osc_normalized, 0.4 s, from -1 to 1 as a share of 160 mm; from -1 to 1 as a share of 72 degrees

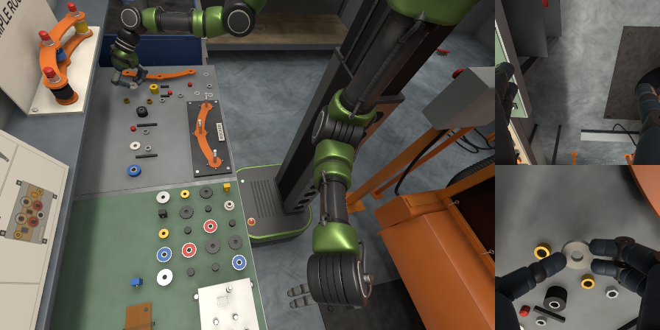R 631 -283 43, 4 1 -100, -77 -63 -3, 22, tips 0 -19 129, 12 19 130, -12 20 131. L 161 540 96, 3 8 -100, -100 7 -2, 126, tips 0 75 145, 12 -74 147, -12 -74 147. Base. Camera 417 519 702, -21 -49 -84, -97 20 12

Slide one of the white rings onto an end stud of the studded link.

[-0.507, 0.206, 0.131, 0.006, -0.001, 0.217, 0.89, 0.000, 0.000, 0.000, 0.000, 0.000, 0.000, 0.000, 0.000, 0.000, -0.002, 0.000, 0.000, 0.000, 0.000, 0.000, -1.00, 0.000, 0.000, 0.000, 0.000, 0.000, 0.000, 0.000, 0.000, 0.000, 0.000, 0.000, 0.000]
